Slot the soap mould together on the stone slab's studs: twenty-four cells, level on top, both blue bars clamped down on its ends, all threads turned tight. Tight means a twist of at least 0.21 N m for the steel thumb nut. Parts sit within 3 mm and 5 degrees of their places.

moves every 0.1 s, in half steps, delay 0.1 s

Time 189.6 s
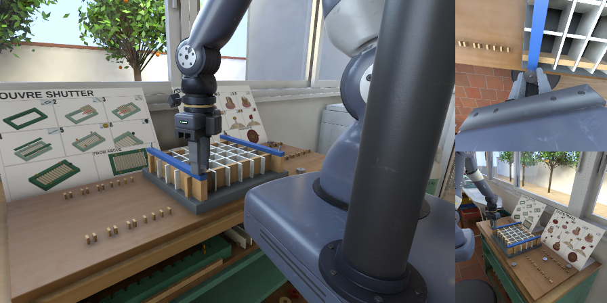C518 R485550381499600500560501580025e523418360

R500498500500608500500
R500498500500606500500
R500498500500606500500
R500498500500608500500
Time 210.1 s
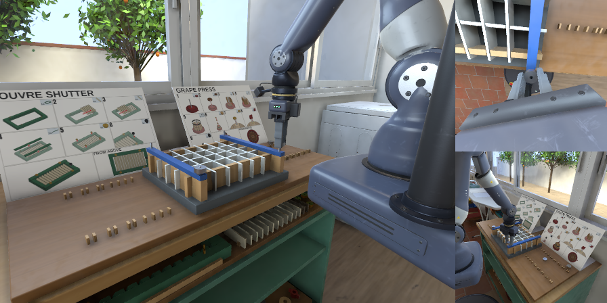C518 R538548425500600500546500589027e569416395

R502510501
R502508501
R503508499
R501508498
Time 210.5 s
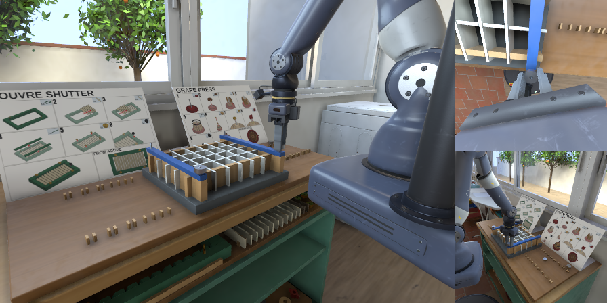C518 R538550426500600500546500589027e568417396

hold
hold
R501504498500546500500
R501504498500590500500
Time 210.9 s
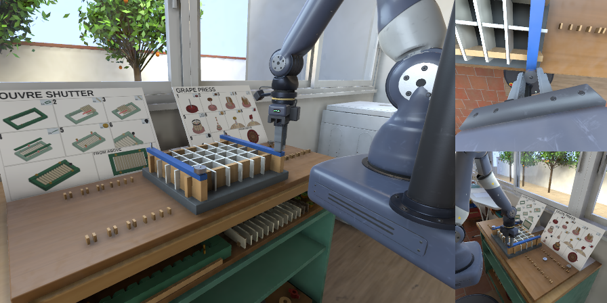C518 R538550426500600500557500582027e567417396

R501504498500606500500
R501504498499608502500
R501504498499608502500
R501504498500610500500
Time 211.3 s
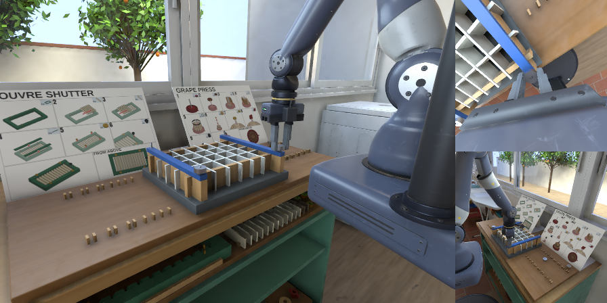C518 R538550426500600500599500516027e567417396

R501504498500608500500
R501502498500608500500
R501502498500606500500
R501502498502610501500
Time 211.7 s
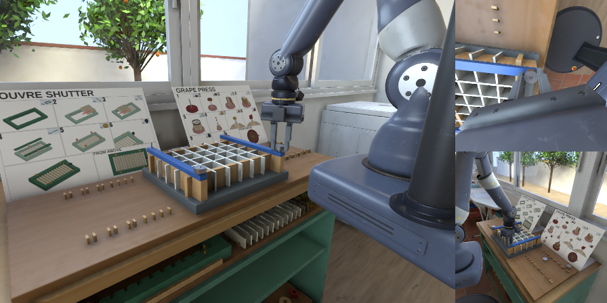C518 R538550426500600500585500448027e567417396

R500502500502608501500
R500502500499606502500
R500502500499608502500
R500502500500610500500
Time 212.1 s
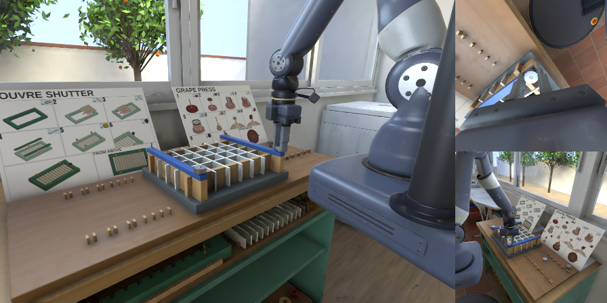C518 R538550426500600500522500402027e567417396

R500502500502610501500
R500502500502602501500
R500502500500564500500
R500502500500524500510
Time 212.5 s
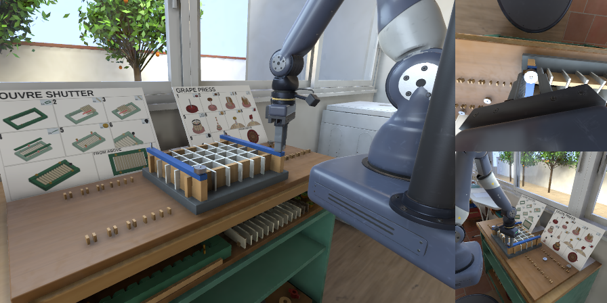C518 R538550426500600500448500415027e567417396

R500502500500506500507
hold
hold
R500500500500492500500
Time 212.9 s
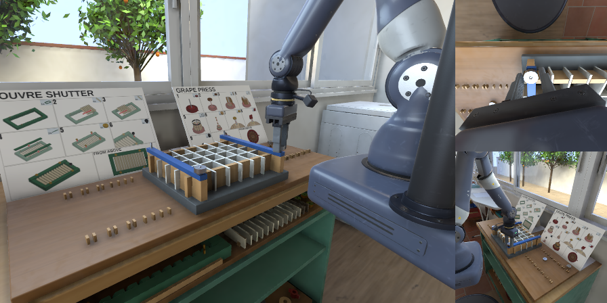C518 R538551426500600500445500416034e567418397

R500500500500454500500
R503498499500414500500
R503498499500396500500
R502500501500392500500
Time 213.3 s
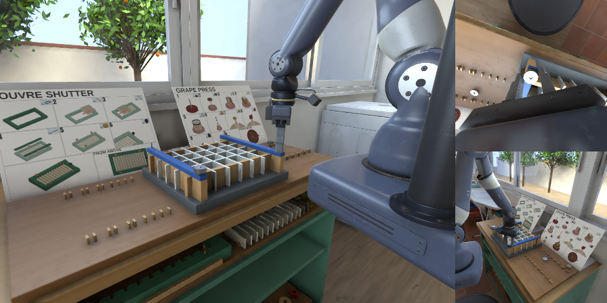C518 R538551426500600500496500400034e567417397

R502500501500390500500
R502498501499390502500
R501498498500390500500
R501500498500390500500
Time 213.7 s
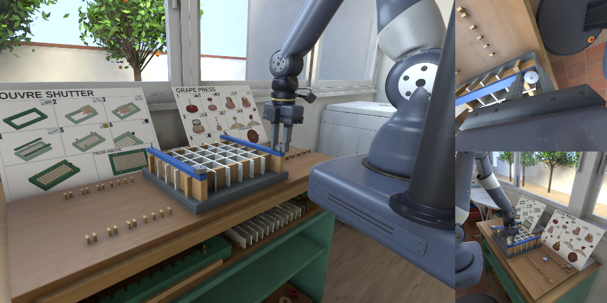C518 R538551426499600500563501423034e567417397

R503500499498392499500
R502500501498392499500
R500500500500390500500
R500500500500392500500
